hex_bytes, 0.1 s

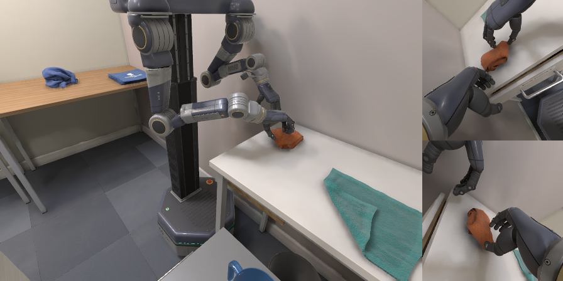R 274 400 684, 45 89 2, 83 -42 37, 38, tips 15 21 125, 21 73 125, 4 74 125, -13 74 122, -28 76 110. L 251 396 852, -6 100 6, -67 -8 74, 50, tips 15 -14 124, 21 -79 125, 4 -79 125, -13 -80 122, -28 -82 110. Base. Camera 1313, 1 54 84, 100 -1 0

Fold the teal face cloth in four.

7FF7FA80680080080094E8008008008008008008008008008008008008008008008008008008008008007A9800800800800800800800800800800800800800800800800800800
